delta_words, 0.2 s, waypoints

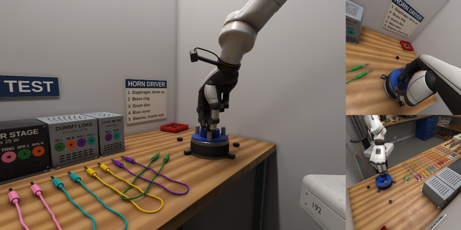R 124 122 632, 1 100 0, -17 0 99, 32, tips 21 39 177, 34 93 178, 9 93 178, -14 57 94, -30 56 85. Base. Camera 1038, 0 14 99, 100 0 0

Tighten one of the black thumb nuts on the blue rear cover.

R away 1 tipaway 0 close 13t500509500i500492500m501495500r500500500l500500499 B500500500
